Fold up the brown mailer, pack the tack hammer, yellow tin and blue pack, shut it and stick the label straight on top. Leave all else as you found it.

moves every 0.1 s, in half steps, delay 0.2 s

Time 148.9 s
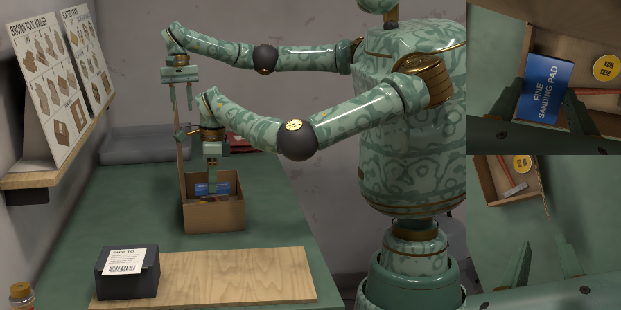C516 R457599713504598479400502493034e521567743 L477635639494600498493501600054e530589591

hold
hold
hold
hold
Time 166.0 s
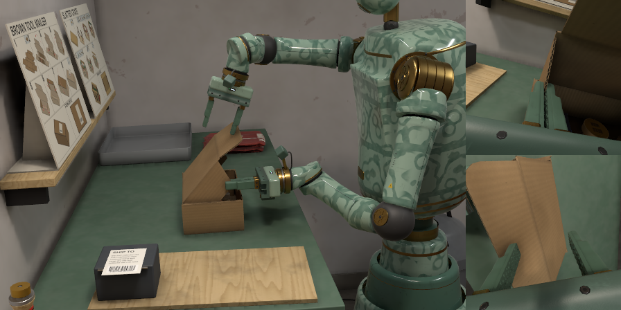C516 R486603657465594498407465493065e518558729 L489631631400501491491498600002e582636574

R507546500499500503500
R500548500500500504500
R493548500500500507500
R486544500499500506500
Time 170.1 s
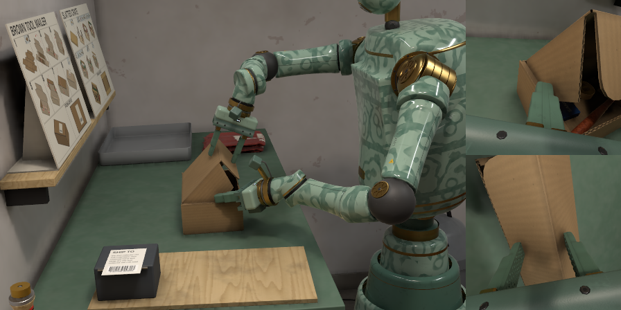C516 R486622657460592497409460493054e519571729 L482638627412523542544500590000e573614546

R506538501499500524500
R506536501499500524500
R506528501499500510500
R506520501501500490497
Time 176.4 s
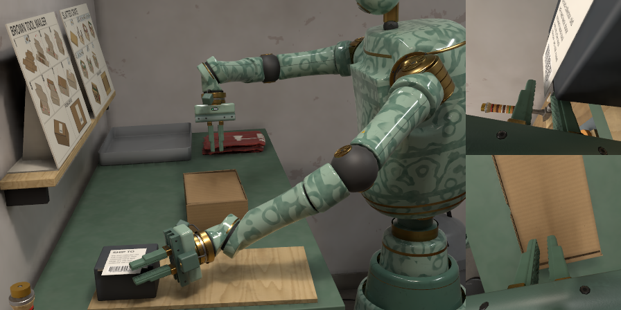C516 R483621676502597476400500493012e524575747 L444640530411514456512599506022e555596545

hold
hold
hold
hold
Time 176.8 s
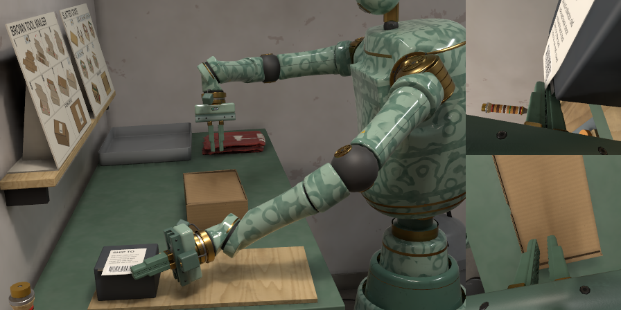C516 R483621676502597476400500493012e524575747 L444640530411514456512599506000e555596545

L502484499
L502468499
L502452499
L501442497
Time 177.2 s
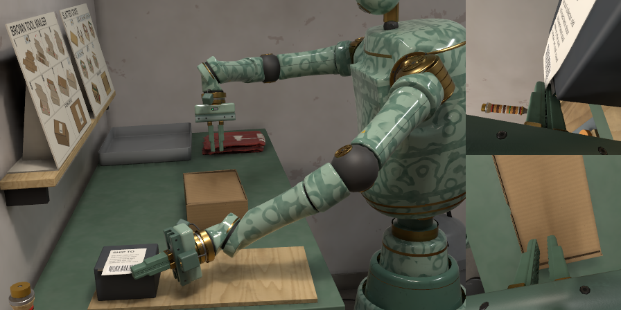C516 R483621676502597476400500493012e524575747 L444638530411514456513599506000e556594544

L500436500
L501438502
L501460502
hold
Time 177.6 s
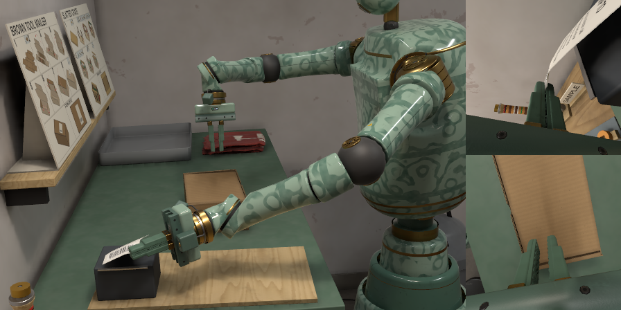C516 R483621676502597476400500493012e524575747 L444626530411514456513599506000e558588539

hold
hold
L509494541497514507500e507496493
L516490582496528512500
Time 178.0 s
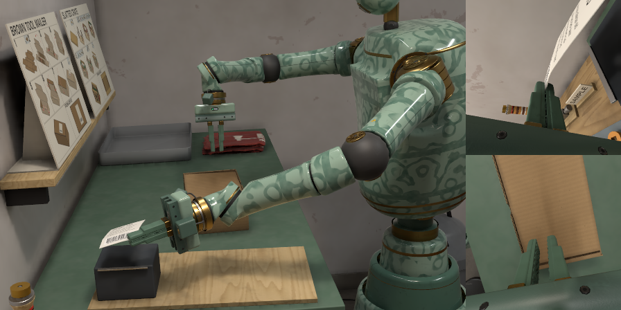C516 R483621676502597476400500493012e524575747 L444623530411514456513599506000e558588538

L518490597495534515500
L518490600495536515500
L518492604497536514500
L518492604499538513500e503502498
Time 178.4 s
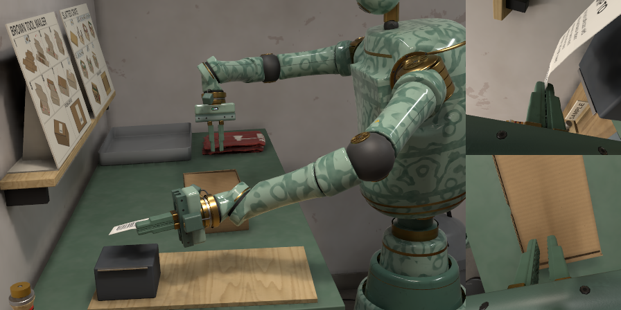C516 R483621676502597476400500493012e524575747 L447621547404505474505600501000e562589536

L518490604500538512500
L519492606499538510500
L519494606500538507500
L518494609500538504500
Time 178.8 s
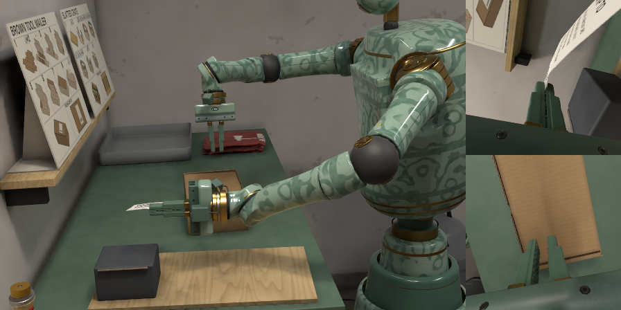C516 R483621676502597476400500493012e524575747 L451620569400497501497600500000e563590536

L518494609499538503500e483498511
L520496608498538501500e480494513
L519496606496538498500e478492514
L519498602490536495500e475488513
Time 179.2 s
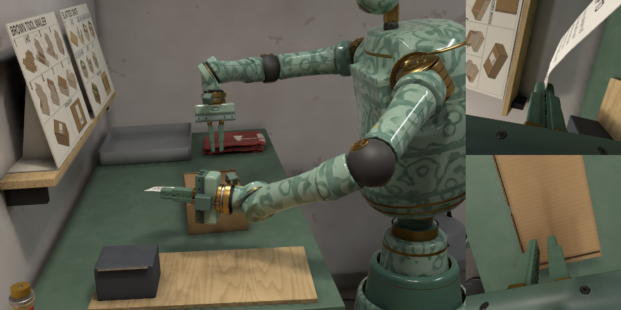C516 R483621676502597476400500493012e524575747 L454619589403494525494600501000e561590538

L517498595483532492500e472478512
L518500593479530489500e470474516
L517500588479530489500e467470518
L515500585478528488500e463464523
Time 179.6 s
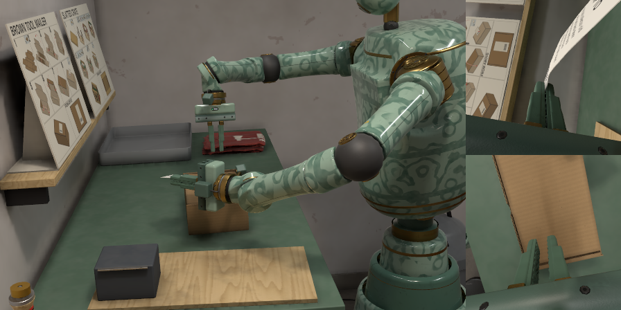C516 R483621676502597476400500493012e524575747 L458619614415502552498600493000e554586542

L513502581477528486500e459456528
L514500579479526485500
L515502578478526483500
L515502578478526483500
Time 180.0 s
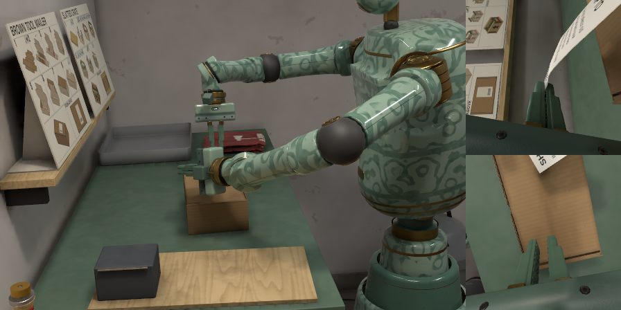C516 R483621676502597476400500493012e524575747 L461619630427517566503598479000e547580546

L513502574476526484500
L512502565477522486500
L509500541486514490500
L506498513495504496500
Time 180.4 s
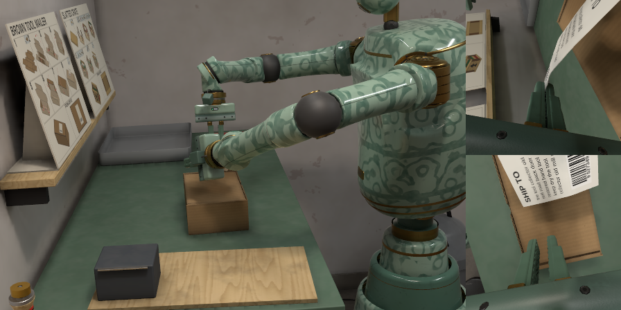C516 R483621676502597476400500493012e524575747 L464620649446539574509591459000e536565559

L502498499
L502498499500500500500
hold
L500498500
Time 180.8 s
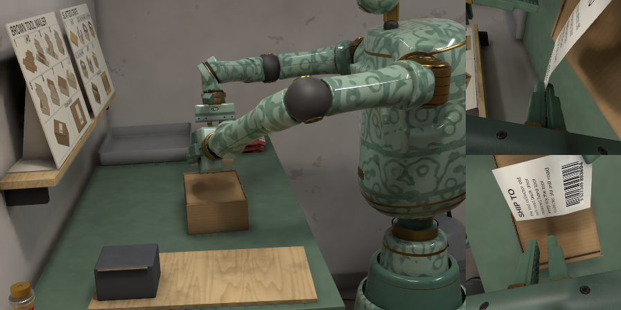C516 R483621676502597476400500493012e524575747 L465620652450544575511589455000e535564561

R502498496 L501502497
R512500474500498500500 L503518486
R519504451500494500500 L506534475
R521518442 L506542468
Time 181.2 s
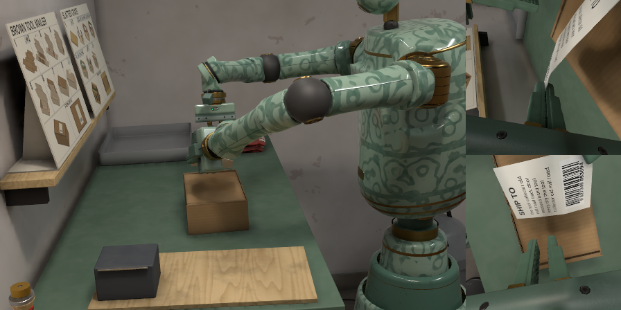C516 R483621675502597476400500493012e523575746 L465620652450544575511589455000e535566560

R518532446 L505542471
R518540449 L504538483
R517542452 L501532494
R515542455 L502528499
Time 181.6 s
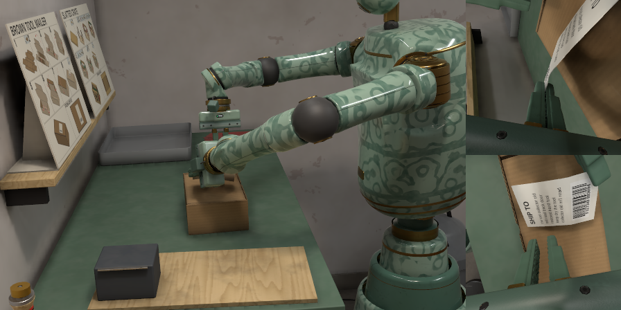C516 R487626663502597476400500490012e521578737 L466630646450544575511589455000e539577556

R512540459 L502526499
R509538469 L502516499
R504536481
R502530492 L501498502
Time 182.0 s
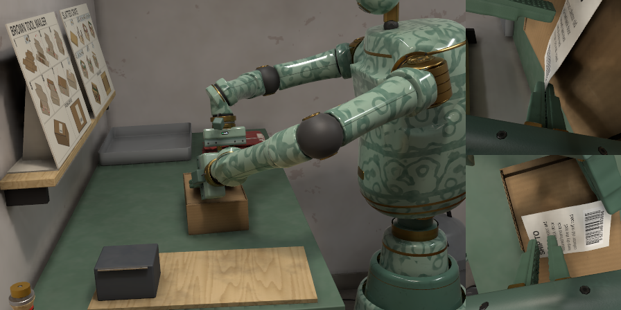C516 R490635654503597476400500490012e521582731 L466636645450544575511589455000e540582556

R502522499
R502512499
R502510499
hold
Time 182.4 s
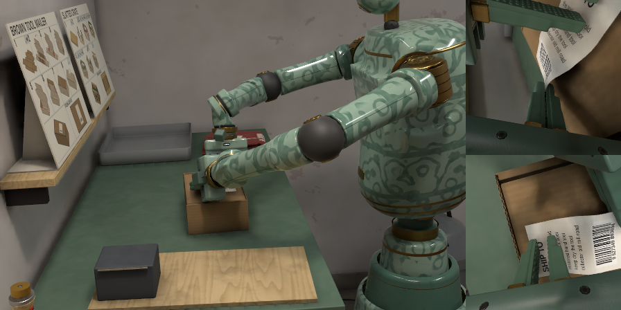C516 R490640651502597476400499490013e521586729 L467636645450544575510589455000e540583556

hold
L500500500500500500500
hold
hold
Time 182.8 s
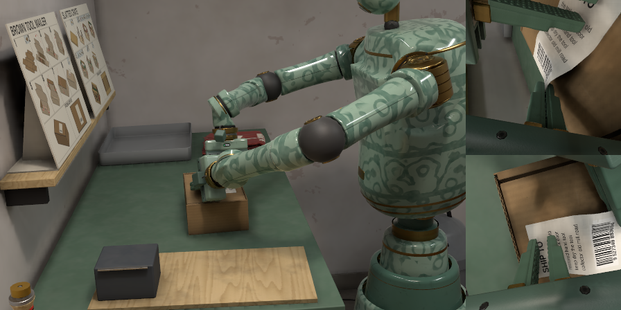C516 R490641651502597476400499490012e521586729 L467636645451544575510589455000e540583556

hold
L498500501500500500512
hold
R503510501
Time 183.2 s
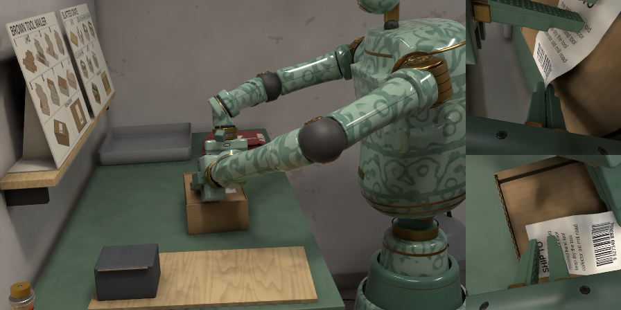C516 R490641651502597476400499490012e521586729 L467636645451544575510589455000e540583556

hold
hold
L506492491500498500500
L515484479
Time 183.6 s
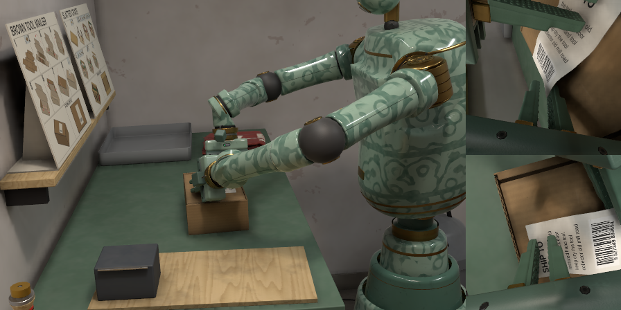C516 R490641651502597476400499490013e521586729 L467636645451544575510589455012e540584556

L520476464
L523470457502500499508
L523454446
L521436435500500500512
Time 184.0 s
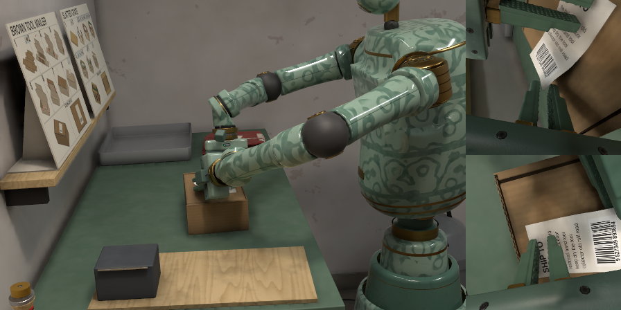C516 R490641651502597476400499490013e521586729 L470632640450544575511589455012e544578549

R502504499 L525430428
R500496500 L531432424500500500510
R480488498 L537434423
R450482496 L542436424500502500511
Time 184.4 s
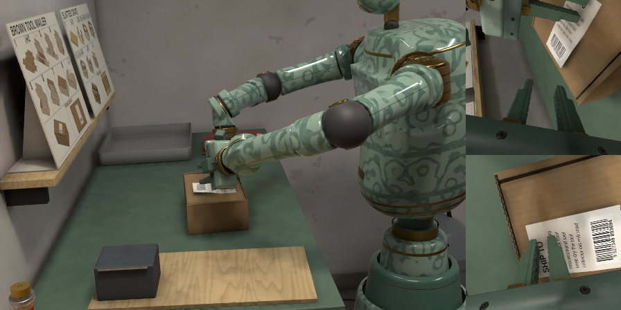C516 R490641651502597476400500490012e521586729 L475619625450544574511589455039e556570536

R452494495 L547438424
R472514496 L546440422
R490518499 L533456447
R498510501 L513482480
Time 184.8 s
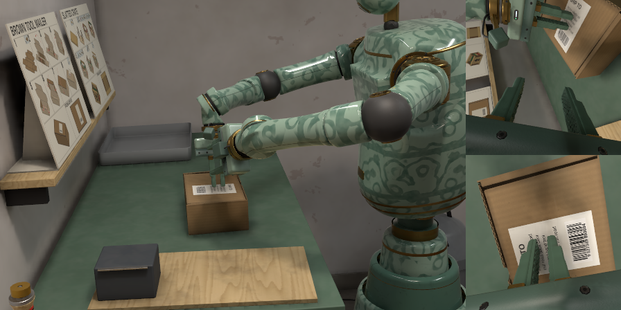C516 R482640651503597476400500490012e521585723 L484606608450544574511589455050e573566526

R498502501 L501498497
R497492502 L498502501500500500500
R474488500 L500500500
R447488495
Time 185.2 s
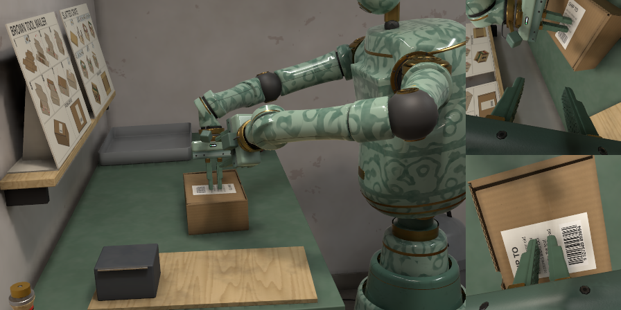C516 R481640650502597476400500490012e520585723 L487602603450544575511589455050e576565525

R451502493
R475516497
R493516500
R501510502
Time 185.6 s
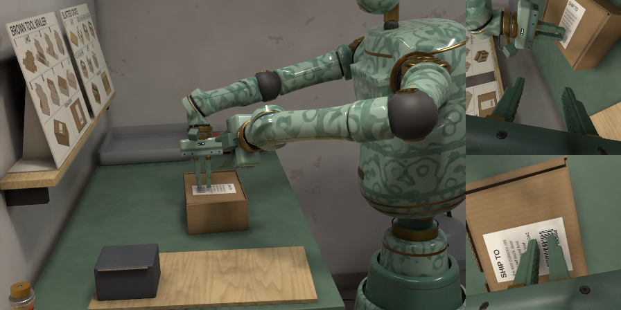C516 R472640649503597476401500490012e520584715 L487602603450544575511589455050e576565525

hold
hold
hold
hold
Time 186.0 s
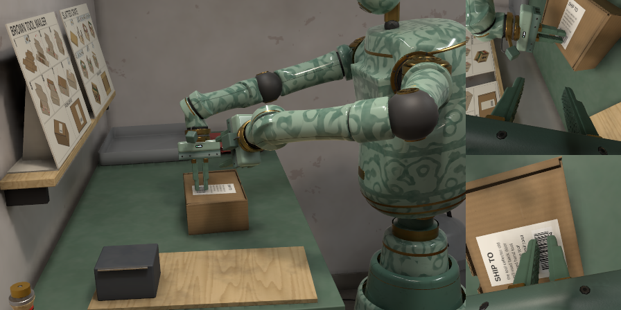C516 R472640649502597476400499490012e520584715 L487602603450544575511589455050e576565525

R499494503
R496474509502500499505
R493448530
R487432555500500500508
R481436575
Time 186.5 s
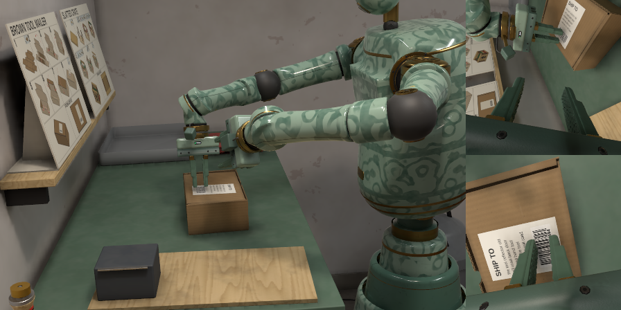C516 R471637651502597476401500490017e520583716 L487602603450544575511589455050e576565525

R477450585500500500508
R477458588
R477456588500500500508
R477456588
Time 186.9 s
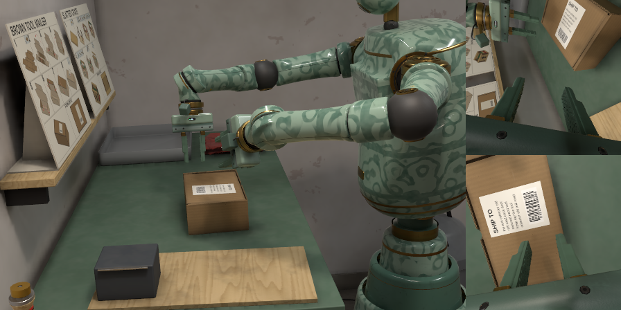C516 R466623670502597476400499490033e519576730 L487602603450544575511589455050e576565525

R475456589500500500508
R476458590
R479460584
R487474551
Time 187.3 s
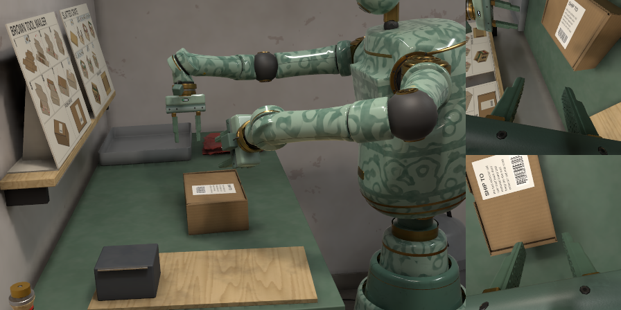C516 R461613690502597476400499490049e521571740 L487602603450544575511589455050e576565525

hold
R500500500502500499500
hold
hold
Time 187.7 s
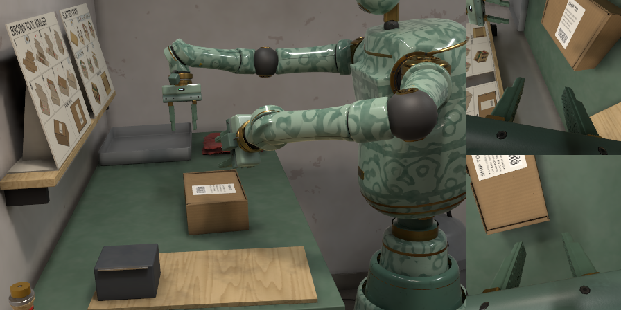C516 R459610696502597476400500490049e521569741 L487602603450544575511589455050e576565525

hold
hold
hold
hold
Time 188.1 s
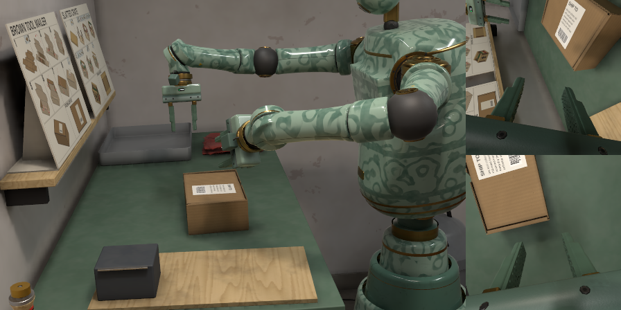C516 R459610696502597476400500490049e521569741 L487602603450544575511589455050e576565525

hold
hold
hold
hold
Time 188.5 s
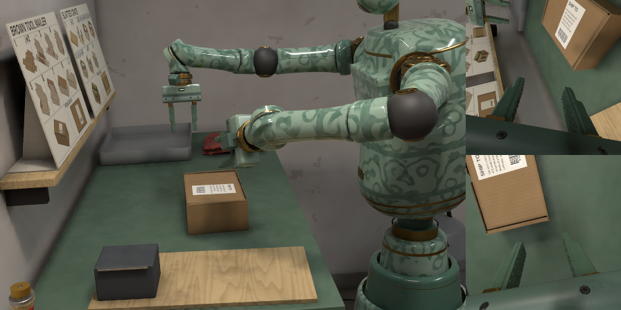C516 R459610696502597476400500490049e521569741 L487602603450544575511589455050e576565525

done
